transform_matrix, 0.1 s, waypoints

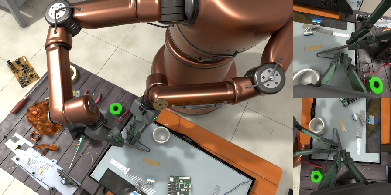R 452 -526 77, 17 28 -94, 86 -51 0, 9. L 442 -473 45, 33 -47 -82, -82 -57 0, 13. Camera 766 -481 1020, -44 10 -89, 26 97 -2
right matrix: 0.481 0.860 0.169 0.452 0.812 -0.510 0.283 -0.526 0.330 0.001 -0.944 0.077; gripper: 0.009
left matrix: 0.462 -0.825 0.327 0.442 -0.675 -0.566 -0.473 -0.473 0.575 -0.002 -0.818 0.045; gripper: 0.013

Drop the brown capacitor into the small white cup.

right matrix: 0.481 0.860 0.169 0.451 0.812 -0.510 0.283 -0.526 0.330 0.002 -0.944 0.077; gripper: 0.000
left matrix: 0.467 -0.820 0.332 0.434 -0.670 -0.573 -0.472 -0.425 0.577 -0.002 -0.817 0.093; gripper: 0.000
